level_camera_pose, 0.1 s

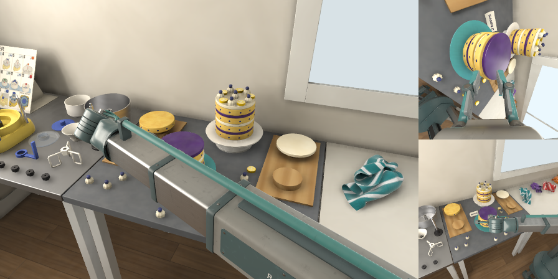R -164 542 766, 47 67 57, 43 -74 51, 35. Base. Camera 1523, -1 56 83, 100 1 0
R459635442547567557543426551035 B500500500

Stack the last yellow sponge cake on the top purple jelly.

R458636444547567558543426552054
